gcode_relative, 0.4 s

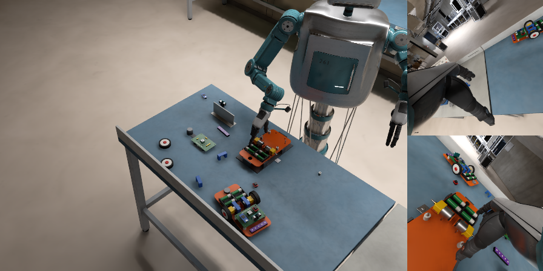R 418 -242 77, 4 0 -100, 92 -38 4, 71, tips 15 -12 123, 15 105 124, 6 43 75. L 467 279 327, 0 0 -100, -100 0 0, 96, tips 15 12 123, 21 -106 124, 4 -106 125. Base. Camera 1770 42 1389, -67 -28 -69, -38 92 0

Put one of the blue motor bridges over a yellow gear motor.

T1 G91 G1 X12.0 Y-13.5 Z3.3 A0.1 B0.5 C-1.4 S48.7
T1 M100 (thumb) 0.2 17.7 1.1
T1 M100 (index) -0.4 -14.6 1.4
